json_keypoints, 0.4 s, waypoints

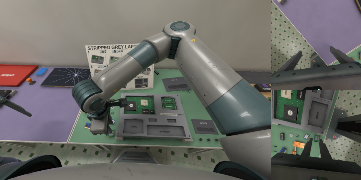R 277 130 83, 0 0 -100, -100 -9 0, 31. L 252 551 125, 0 0 -100, 87 -50 0, 128. Base. Camera 128 6 559, 62 2 -78, 3 -100 0
{"right": {"points": [276.9, 130.4, 203.4, 302.3, 132.2, 83.5, 251.9, 127.8, 83.4]}, "left": {"points": [252.4, 551.3, 244.5, 316.5, 513.9, 124.7, 188.4, 588.1, 124.4]}, "base": [0.0, 0.0, 0.000]}

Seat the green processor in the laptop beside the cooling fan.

{"right": {"points": [273.8, 96.5, 156.6, 293.1, 137.4, 42.6, 243.0, 129.8, 42.6]}, "left": {"points": [252.7, 550.6, 245.0, 316.9, 513.3, 125.1, 188.8, 587.5, 124.8]}}
